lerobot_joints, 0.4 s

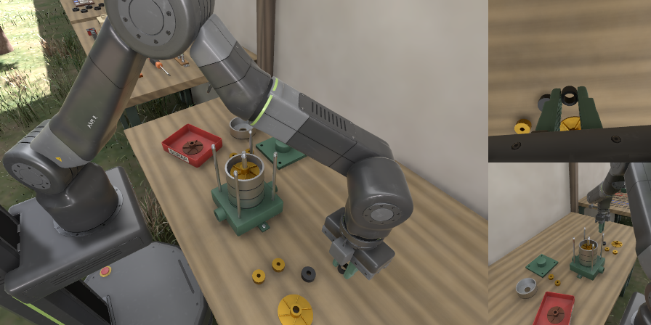R joints 41 55 64 0 60 -42, 481 -453 74, 0 0 -100, 2 -100 0, 19. Torso joints 433. Camera 206 -574 604, 34 63 -70, 86 -51 -4
{"j1.pos": 41.0, "j2.pos": 55.2, "j3.pos": 64.5, "j4.pos": -0.1, "j5.pos": 60.2, "j6.pos": -41.8, "grip.pos": 17, "t1.pos": 432.8}

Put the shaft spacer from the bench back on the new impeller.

{"j1.pos": 39.1, "j2.pos": 45.2, "j3.pos": 66.6, "j4.pos": -0.1, "j5.pos": 68.2, "j6.pos": -39.9, "grip.pos": 0, "t1.pos": 432.7}
